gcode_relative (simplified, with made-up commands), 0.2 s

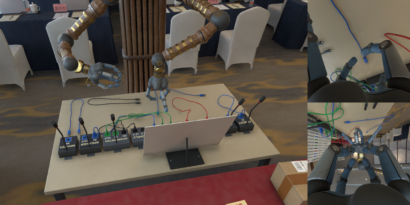R 533 -260 224, 9 90 -43, -59 39 70, 37, tips 0 -28 179, 29 0 179, 0 29 179, -29 0 179. L 552 -14 62, 0 0 -100, -18 98 0, 23, tips 0 22 163, 146 0 158, 0 -21 163, -140 0 163. Base. Camera 1774 -275 965, -79 15 -60, 19 98 0

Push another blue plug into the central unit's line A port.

T1 G91 G1 X0.0 Y0.0 Z0.0 A0.0 B0.0 C0.0 S37.5
T2 G91 G1 X-0.2 Y0.9 Z-7.7 A0.1 B0.0 C0.5 S22.1
T2 M100 (thumb) 0.0 -1.1 -1.0
T2 M100 (middle) 0.0 1.2 -1.0
T2 M100 (ring) -4.2 0.0 -2.9
